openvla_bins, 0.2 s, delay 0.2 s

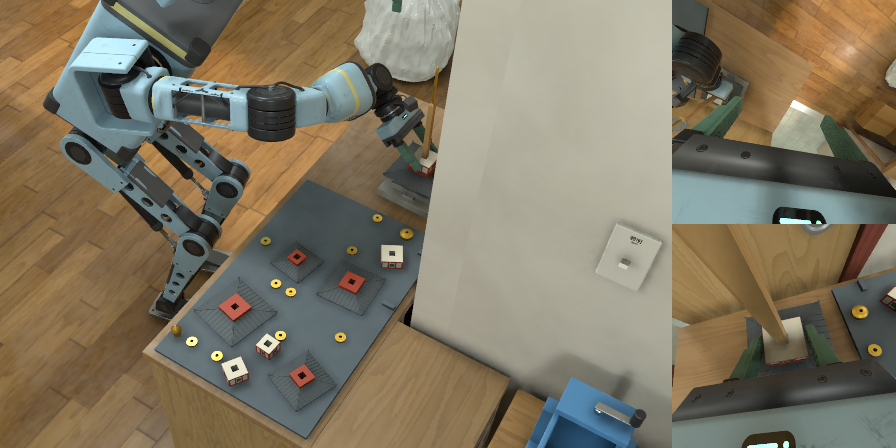R 201 -153 1840, 58 77 25, -57 61 -56, 58. L 151 -520 1805, -2 66 75, 29 -72 64, 110. Base. Camera 2143, 2 -66 -75

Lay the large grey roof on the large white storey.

124 123 127 128 128 128 142 128 128 128 128 128 128 255 128 128 128
